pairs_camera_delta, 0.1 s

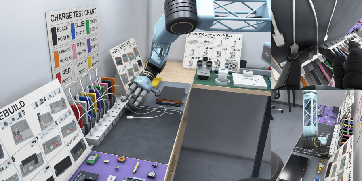R -35 81 1297, -53 81 -27, 7 -27 -96, 0, tips 0 -11 174, 30 107 170, 0 13 176, -30 99 174. Base. Camera 574, 1 -93 -36

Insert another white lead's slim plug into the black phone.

position x=+2 y=-8 z=-3 thumb thumb_x=+0 thumb_y=+20 thumb_z=-11 index index_x=+0 index_y=-4 index_z=+2 middle middle_x=+0 middle_y=-32 middle_z=-17 ring ring_x=+0 ring_y=-3 ring_z=+1 | base forward=+0 left=+0 turn_left=+0.0
